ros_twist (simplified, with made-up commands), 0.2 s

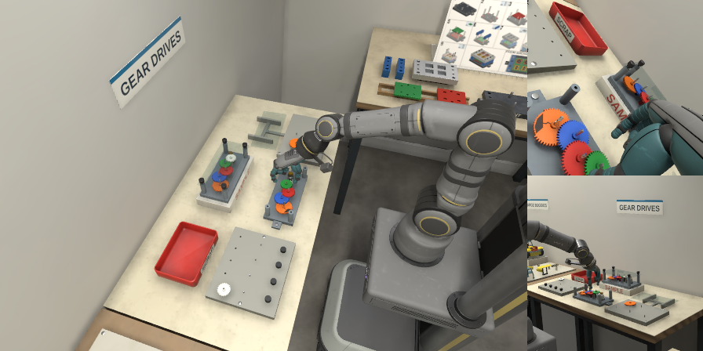R 456 -12 70, 0 1 -100, 97 26 0, 28, tips 13 11 104, 12 67 105, 5 37 62. Base. Camera 317 586 791, 21 -62 -75, -95 -31 -1

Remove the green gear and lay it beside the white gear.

twist: {linear: {x: -0.001, y: -0.008, z: -0.048}, angular: {x: 0.01, y: -0.01, z: 0.03}}
gripper: {position: 0.028}
thumb: {thumb_x: 0.000, thumb_y: 0.000, thumb_z: 0.000}
index: {index_x: 0.000, index_y: 0.000, index_z: 0.000}
middle: {middle_x: 0.000, middle_y: 0.000, middle_z: 0.000}
cmd_vel: {linear: {x: 0.000, y: 0.000}, angular: {z: 0.00}}
